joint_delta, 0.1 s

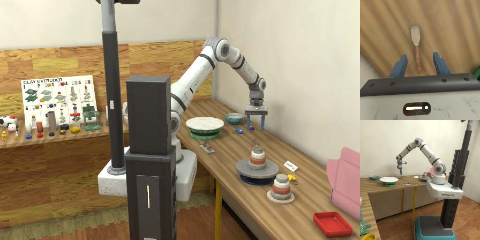R joints 38 45 85 -8 58 -37, 507 -383 853, -17 -1 -98, -6 100 0, 56. Torso joints 455. Base. Camera -1330 -306 1514, 93 16 -32, 17 -99 -1

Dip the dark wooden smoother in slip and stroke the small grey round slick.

R500453521502526496540 B500500500
